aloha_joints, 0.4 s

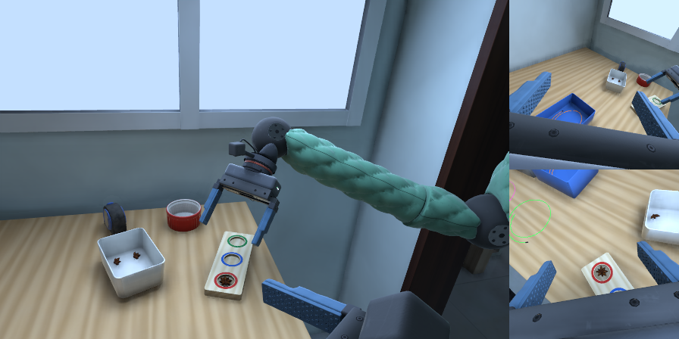R joints 14 2 15 96 40 -89 120, 786 -274 141, 44 57 -69, 79 -61 0, 110. L joints 25 36 -34 104 -112 30 -26, 828 116 320, 64 -73 -23, -76 -65 -3, 110. Torso joints 875. Camera 849 298 544, -16 -89 -43, -99 14 7
[0.438, 0.623, -0.587, 1.823, -1.950, 0.519, -0.446, 1.00, 0.237, 0.027, 0.256, 1.681, 0.690, -1.547, 2.088, 1.00, 0.875]

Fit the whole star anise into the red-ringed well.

done
